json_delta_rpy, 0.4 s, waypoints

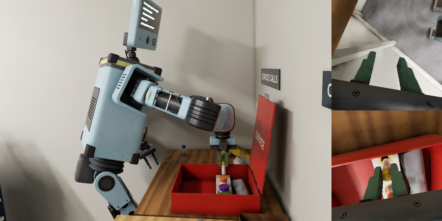R 370 -342 856, 1 1 -100, 86 -51 0, 15. L 202 182 707, 36 -21 -91, -91 13 -39, 39. Base. Camera -239 -1288 1285, 34 93 -16, 93 -36 -6

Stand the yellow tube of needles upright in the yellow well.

{"right": {"position": {"x": 0.1, "y": 0.1, "z": -6.5}, "grip": 0.11}, "left": {"position": {"x": 0.1, "y": 0.2, "z": 0.2}, "rotation": {"roll": -0.1, "pitch": -0.1, "yaw": 0.0}}, "base": {"forward": -0.2, "left": -0.1, "turn_left": 0.0}}
